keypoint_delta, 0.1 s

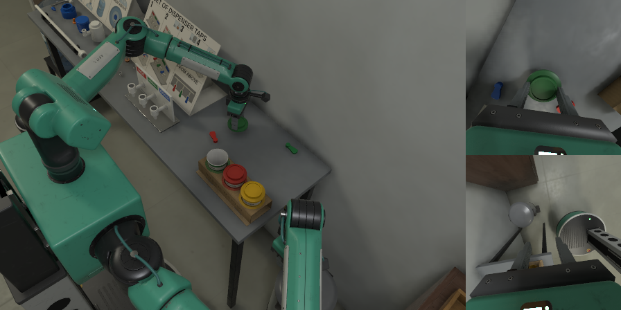R 182 989 440, 0 100 1, -78 1 -62, 51. L 63 1139 1034, 0 100 1, -37 1 -93, 56. Base. Camera 1189, 3 79 61, 100 -4 0

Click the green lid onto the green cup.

R500500500500500500500500500 L490467466501501504498501496 B500500500
